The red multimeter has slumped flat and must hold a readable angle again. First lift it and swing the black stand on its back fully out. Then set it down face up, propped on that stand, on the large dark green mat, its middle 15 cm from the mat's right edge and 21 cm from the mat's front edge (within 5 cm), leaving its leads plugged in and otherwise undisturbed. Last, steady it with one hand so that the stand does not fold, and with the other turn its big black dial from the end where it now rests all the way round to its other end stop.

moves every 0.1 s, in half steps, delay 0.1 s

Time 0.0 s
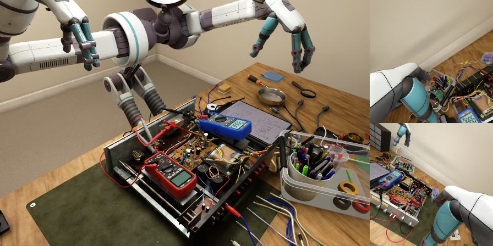C537 R428567413500600501574501433119t521486652i530630654m506630655e332594451 L569566422500600500426500567119t522514652i530370654m506370654e593549540

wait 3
R500502498
R498502498500498500500
R498504496
R498504496500498500500
R498506496502498500500e504506496
R498506494502496500500e504512494
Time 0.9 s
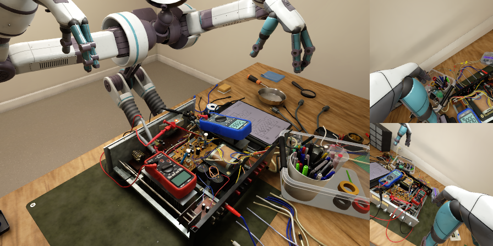C537 R427568412500600501575501434119t521486652i530630654m506630655e332595452 L569566422500600500426500567119t522514652i530370654m506370654e593549540

R498508492e502508498
R498508492500496500500e500506500
R496510492500496500500e502510498
R495510490502494500500e502510498
R495512488502494500500e502512496
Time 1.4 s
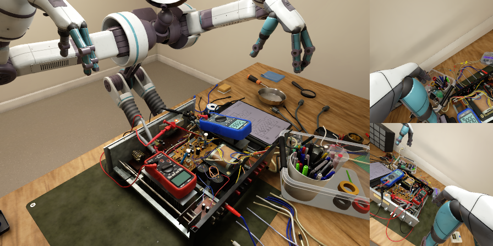C537 R427570410500600502577501436119t521486652i530630654m506630655e332597451 L569566422500600500426500567119t522514652i530370654m506370654e593549540

R497512488502494500500e502512496
R497514488502494500500e502516498 Le500500500
R497514488502494500500e504514498
R497516488500492500500e500518500
R497518486500492500500e504518498
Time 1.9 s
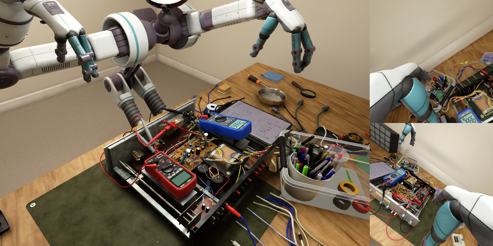C537 R426573407500600504581502441119t521486652i530630654m506630655e333601451 L569565422500600500426500567119t522514652i530370654m506370654e593549540

R499520484502492498500e506520496
R501518484502490498500e508518494
R499522486502490500500e508518494
R501520484502490498500e508518494
R503522482502490498500e508522494
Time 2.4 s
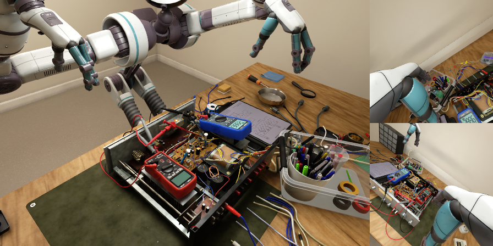C537 R426578404500600505585502448119t521486652i530630654m506630655e334605450 L569566421500600500426500567119t522514652i530370654m506370654e593549540

R503524482500488498500e512522491
R505524482500488498500e512520491
R507524484500488498500e512520491
R507526484502486498500e513520489
R509526481500486498500e513520489
